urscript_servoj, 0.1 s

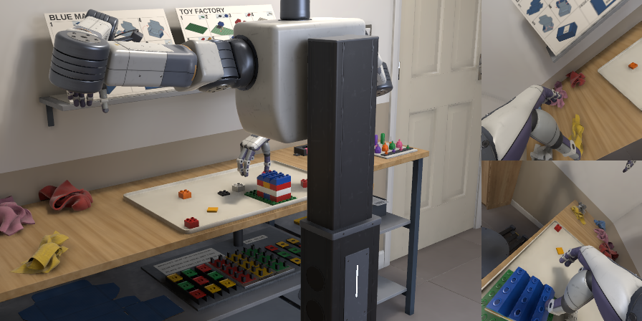R joints 52 56 -79 102 104 -49 -66, 430 -161 104, 0 8 -100, -7 99 8, 78, tips 17 0 124, 23 92 126, 6 93 125, -10 40 66, -21 39 60. L joints 67 106 -51 137 85 -66 37, 375 383 396, 0 0 -100, -100 0 0, 96, tips 15 12 123, 21 -106 124, 4 -106 125, -13 -107 122, -28 -104 102. Torso joints 785. Base. Camera -1052 956 658, 78 -56 -27, -59 -81 -3
servoj([0.9138, 0.9779, -1.3833, 1.7827, 1.8167, -0.8639, -1.1464]) # right
rq_move(49) # right
set_thumb([0.017, 0.000, 0.124]) # right
set_index([0.023, 0.092, 0.126]) # right
set_middle([0.006, 0.093, 0.125]) # right
set_ring([-0.010, 0.040, 0.066]) # right
set_little([-0.021, 0.039, 0.060]) # right
servoj([1.1647, 1.8566, -0.8887, 2.3903, 1.4859, -1.1529, 0.6497]) # left
rq_move(0) # left
set_thumb([0.015, 0.012, 0.123]) # left
set_index([0.021, -0.106, 0.124]) # left
set_middle([0.004, -0.106, 0.125]) # left
set_ring([-0.013, -0.107, 0.122]) # left
set_little([-0.028, -0.104, 0.102]) # left
set_torso([0.785])
set_base([0.000, 0.000, 0.0000])

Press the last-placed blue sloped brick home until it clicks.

servoj([0.8813, 0.9941, -1.3498, 1.7773, 1.8940, -0.8698, -1.2221]) # right
rq_move(61) # right
set_thumb([0.014, 0.004, 0.125]) # right
set_index([0.023, 0.093, 0.126]) # right
set_middle([0.006, 0.092, 0.125]) # right
servoj([1.1666, 1.8511, -0.8812, 2.3869, 1.4903, -1.1622, 0.6492]) # left
set_torso([0.784])
set_base([0.000, 0.000, -0.0001])
